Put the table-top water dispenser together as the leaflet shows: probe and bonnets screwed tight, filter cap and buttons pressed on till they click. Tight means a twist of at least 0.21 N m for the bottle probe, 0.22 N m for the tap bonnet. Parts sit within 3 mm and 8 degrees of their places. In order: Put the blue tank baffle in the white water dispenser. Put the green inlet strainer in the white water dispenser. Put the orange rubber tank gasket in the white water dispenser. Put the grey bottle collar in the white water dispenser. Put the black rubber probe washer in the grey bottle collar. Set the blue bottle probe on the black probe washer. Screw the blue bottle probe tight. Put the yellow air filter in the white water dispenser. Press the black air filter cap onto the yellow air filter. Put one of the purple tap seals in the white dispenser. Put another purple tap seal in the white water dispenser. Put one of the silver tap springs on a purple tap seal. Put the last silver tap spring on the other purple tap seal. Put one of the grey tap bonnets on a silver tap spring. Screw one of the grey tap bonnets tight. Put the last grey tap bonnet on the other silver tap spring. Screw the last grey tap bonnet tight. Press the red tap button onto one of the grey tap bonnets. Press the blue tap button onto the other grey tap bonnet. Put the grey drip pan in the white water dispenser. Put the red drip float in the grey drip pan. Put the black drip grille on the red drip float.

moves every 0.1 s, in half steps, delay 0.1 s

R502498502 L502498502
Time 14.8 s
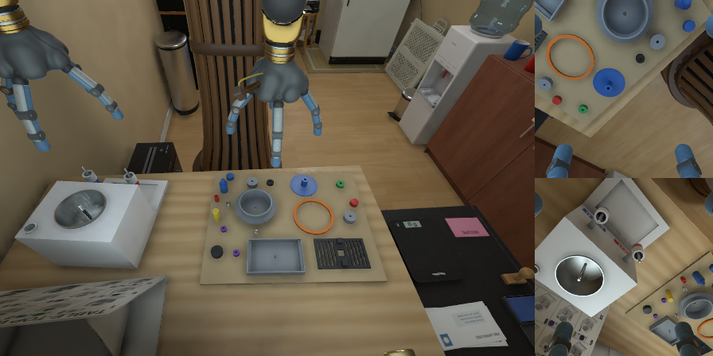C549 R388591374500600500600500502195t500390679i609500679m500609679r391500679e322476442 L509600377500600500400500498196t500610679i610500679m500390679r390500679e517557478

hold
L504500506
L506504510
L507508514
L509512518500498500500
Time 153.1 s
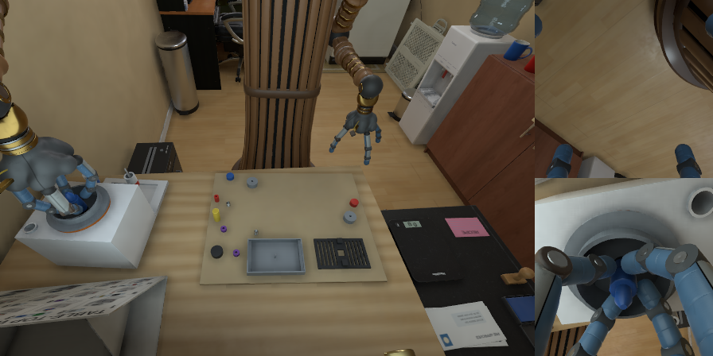C549 R389628337500600500444500583029t500474678i522491676m509523676r477511677e368520431 L606686462511599500403510478196t500610679i610500679m500390679r390500679e584609565

Ri505508503m493503502
Ri502504502r498496501
Rm497501501r499498500
Rm497501501r499498500
hold
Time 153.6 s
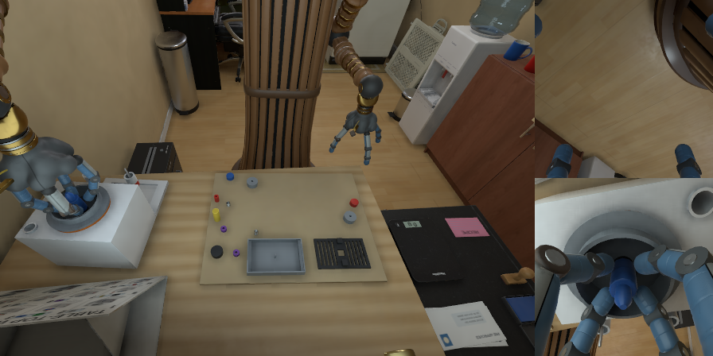C549 R389628337500600500444499583035t500472679i528500679m500527678r473501678e368520431 L606686462511599500403510478196t500610679i610500679m500390679r390500679e584609564

hold
Rm499502501
Rm500502501
hold
R502500502
hold
Rm501502501
hold
R502498502
R502484502r499500501
R502464502m501502501
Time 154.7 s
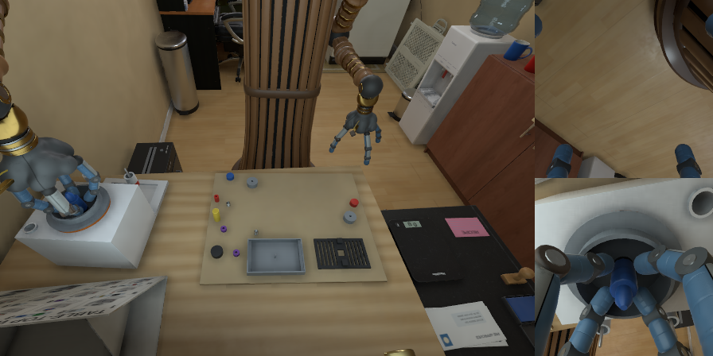C549 R390628337500600501444499583036t500472679i528500679m499528679r473500678e368521431 L606686462511599500403510478196t500610679i610500679m500390679r390500679e584609564

R502442502m501500500
R504424502e498458512
R514432507500494500500t500499500i501500500m500500499e500460508
R528454509500486500500e502472502
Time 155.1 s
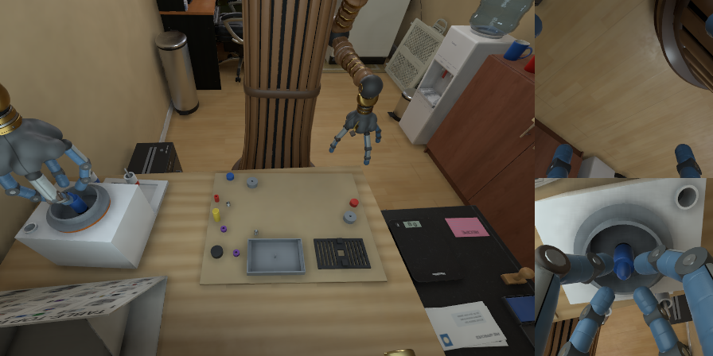C549 R390615337500600500443500582037t500472679i528500679m500529680r472500679e367514433 L606686462511599500403510478196t500610679i610500679m500390679r390500679e584609564

R538478510500476498500e502490498
R542492510500468498500e502500496
R544502512500466500500e504500492
R544504512500464500500
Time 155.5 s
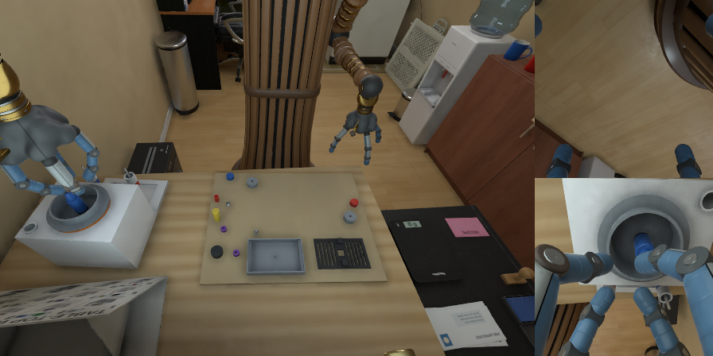C549 R398611339500600500428500569038t500471679i529500679m500529679r472500679e367510434 L606686462511599500403510478196t500610679i610500679m500390679r390500679e584609564

R544508512500464500500
R542510512500464500500
R542510512500464500500
R540512512500466500500
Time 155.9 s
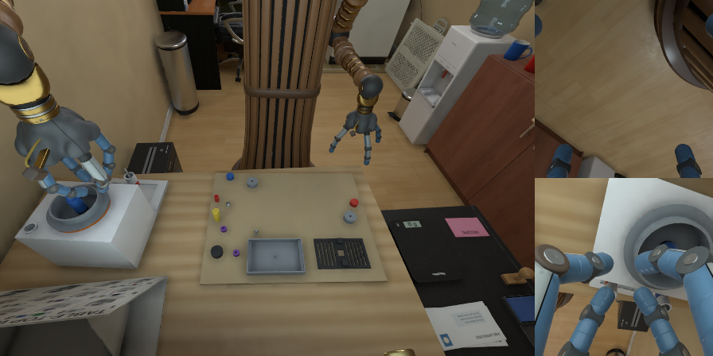C549 R407613341500600500411500546038t500471679i529500679m500529679r472500679e368511432 L606686462511599500403510478196t500610679i610500679m500390679r390500679e584609564

R540514512500466500500e506506488
R542514512500464500500e509508484
R542514512500464500500e509510484
R540516512500464500500e509512484
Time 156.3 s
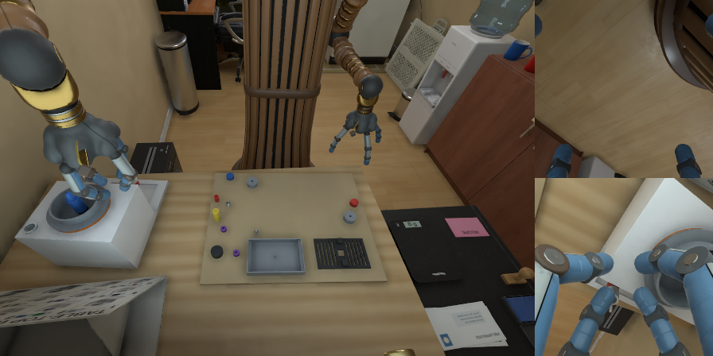C549 R416617343500600500402500520038t500471679i529500679m500529679r472500679e369513430 L606686462511599500403510478196t500610679i610500679m500390679r390500679e584609564

R538516512500464500500e509512484
R540516512500464498500e509514484
R540516512500464498500
R540518512500466500500
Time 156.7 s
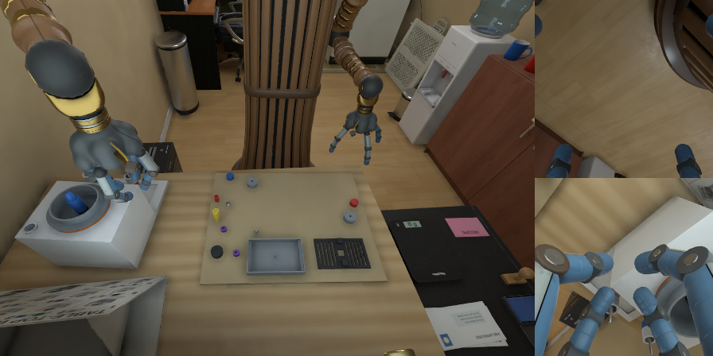C549 R424621345500600500400500492038t500471679i529500679m500529679r472500679e371515427 L606686462511599500403510478196t500610679i610500679m500390679r390500679e584609564

R540518512500466500500
R540518510500464500500
R538518510500464500500e511508484
R538518512500464500500e511506484
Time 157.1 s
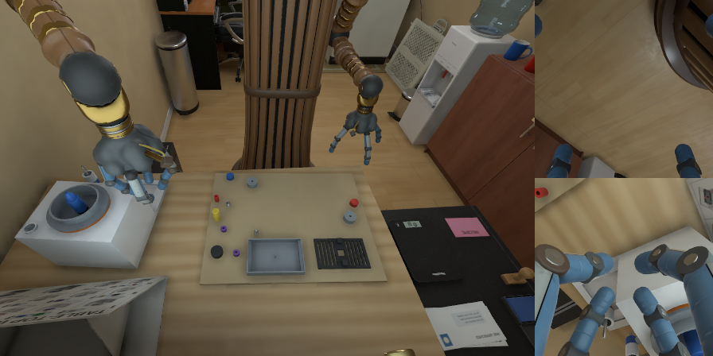C549 R433626347500600500406500465038t500471679i529500679m500529679r472500679e372519424 L606686462511599500403510478196t500610679i610500679m500390679r390500679e584609564

R538518512500464500500e511510484
R538518512500464500500e513514482
R538520512500466500500e513516482
R538520510500466500500e515512481
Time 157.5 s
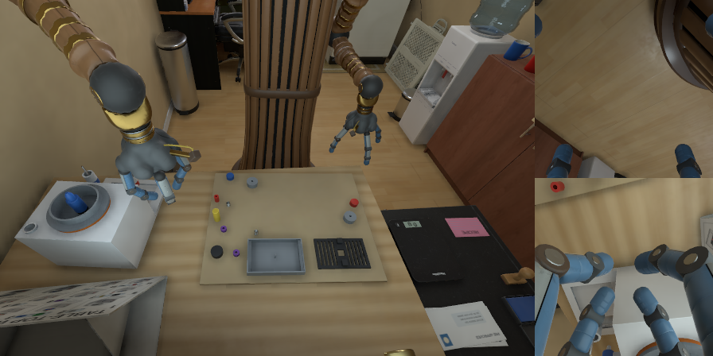C549 R440630349500600500420500440038t500471679i529500679m500529679r472500679e375520420 L606686462511599500403510478196t500610679i610500679m500390679r390500679e584610564

R538520510500464500500e517512479
R538520512500464500500e513516482
R538520512498464500500e515514483
R538522512500464500500e517512481
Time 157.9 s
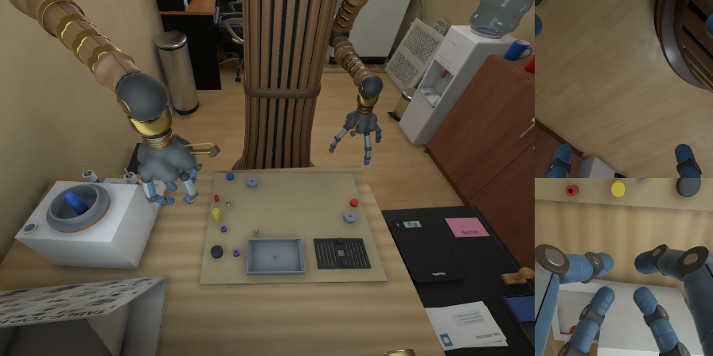C549 R448635351500600500439500420038t500471679i529500679m500529679r472500679e378523416 L606686462511599500403510478196t500610679i610500679m500390679r390500679e584609564

R536520509500466500500e517512481
R536520509500466500500e517514481 Le500506498
R536522511500464500500e519516481
R536522509500464500500e519512481
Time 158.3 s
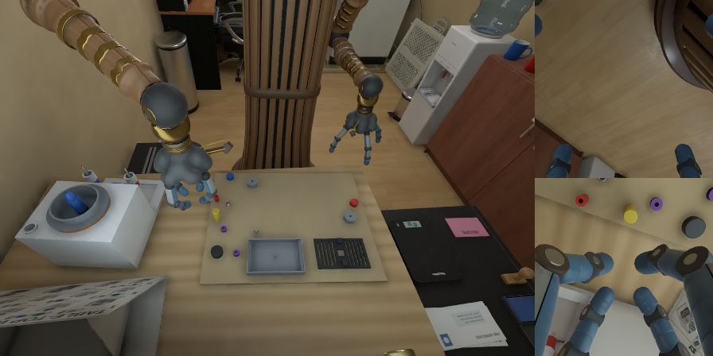C549 R456641353500600500463500407038t500471679i529500679m500529679r472500679e382526412 L606686462511599500403510478196t500610679i610500679m500390679r390500679e584610565

R536524509500466500500e519514481
R534526509500470500500e521518481 Le500502498
R534528509500480500500e519518483
R532530509
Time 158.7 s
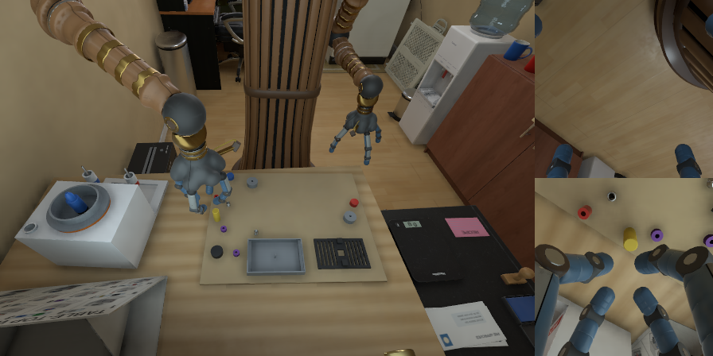C549 R464646354500600500487500401038t500471679i529500679m500529679r472500679e387529408 L606685462511599500403510478196t500610679i610500679m500390679r390500679e584610565

R524524509500498500500
R510508504
hold
hold
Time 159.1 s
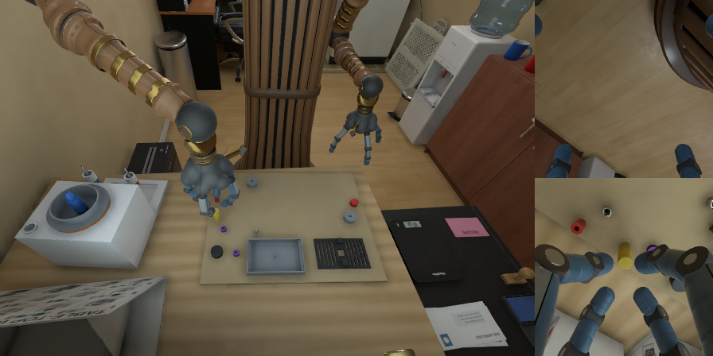C549 R467651355500600500489500401038t500471679i529500679m500529679r472500679e390533405 L606686462511599500403510478196t500610679i610500679m500390679r390500679e584610565

R500500502
R502512500
R502526500
R502538502
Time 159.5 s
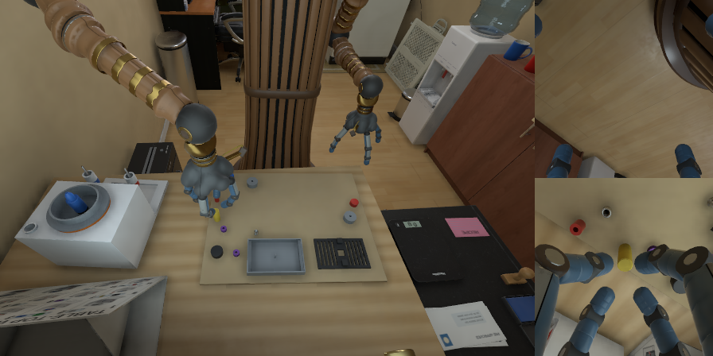C549 R467653355500600501489501401038t500471679i529500679m500529679r472500679e390534405 L606686462511599500403510478196t500610679i610500679m500390679r390500679e584610565

R500544502e510528496
R500540502e510524496
R502530502498500500500e506518498
R502516502
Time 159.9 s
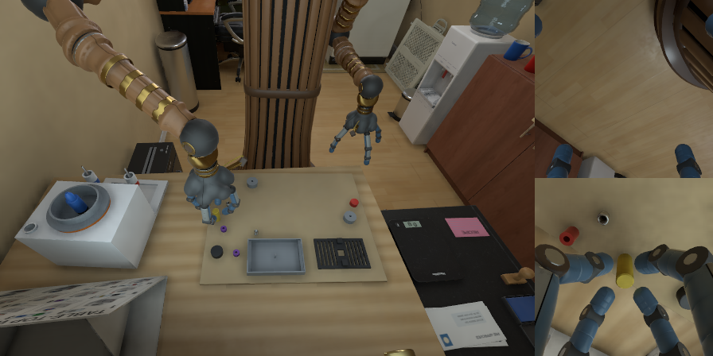C549 R467662355500600501489501401038t500471679i529500679m500529679r472500679e392540405 L606686462511599500403510478196t500610679i610500679m500390679r390500679e584609564

hold
hold
Rt500505500i494500500m500495500r506500500
hold
Rt500505500m500495500r506500500
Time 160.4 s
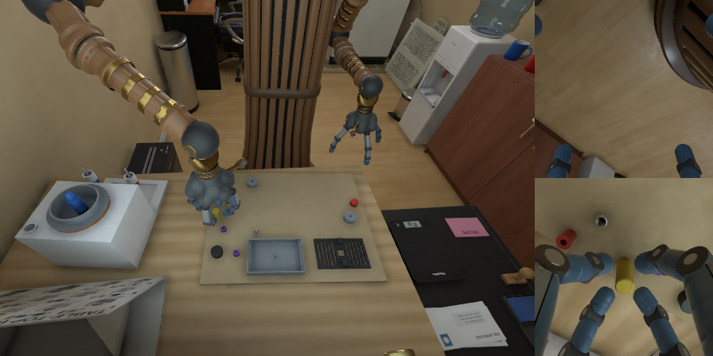C549 R467664355500600500489500401037t500472679i528500679m500528679r472500679e392541405 L606686462511599500403510478196t500610679i610500679m500390679r390500679e584609565

Rt500505500i494500499m500495500r507500499
Rt500505500i494500499m500495500r506500499
Rt500505500m500495500r506500500
Rt500505500i495500500m500494500r505500500
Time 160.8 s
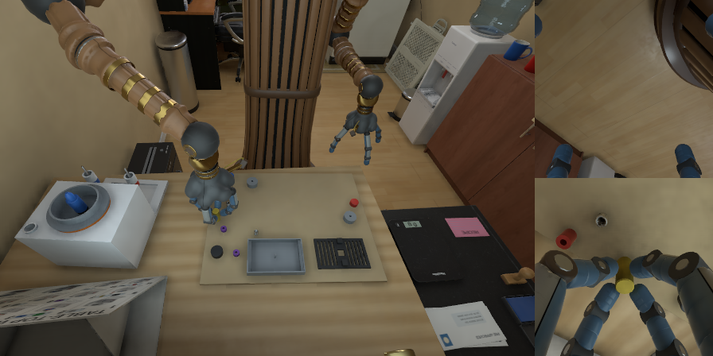C549 R467664355500600500489500401023t500479679i521500679m500522679r480500679e392541405 L606686462511599500403510478196t500610679i610500679m500390679r390500679e584609564

Rt500505500i500500501m500494500r501500500
Rt500505500i501500500m500499499r500500499
Rt500502498i496500497m500495497r506500497
Rt500505496i490500495m500491494r511500495
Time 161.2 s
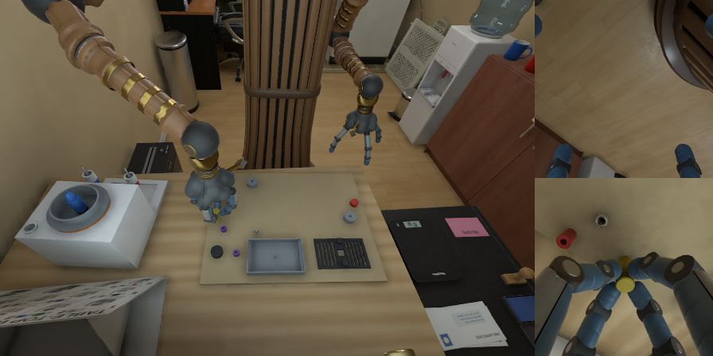C549 R467663355500600500489500401016t500483680i519500680m500519680r482500680e392541405 L606686462511599500403510478196t500610679i610500679m500390679r390500679e584609564

Rt500507495i487500494m500485492r515500493
hold
hold
R498476502
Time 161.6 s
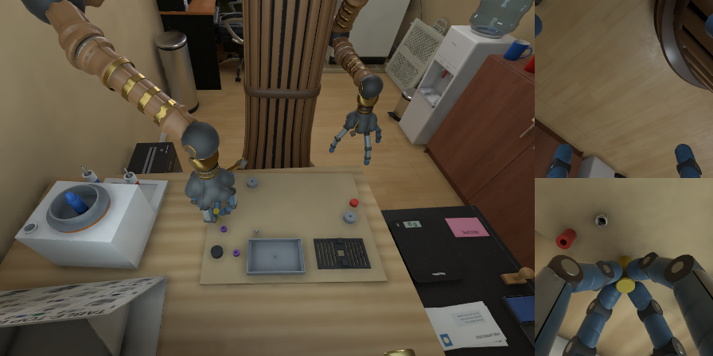C549 R467664355500600500489500401015t500484678i518499679m500518679r484500679e392541405 L606686462511599500403510478196t500610679i610500679m500390679r390500679e584609564

R494452500500498500500m499487493
R480432493500488500500i488501494e482452509
R464420489500476500500e477438513
R449416484500468500500e469432523
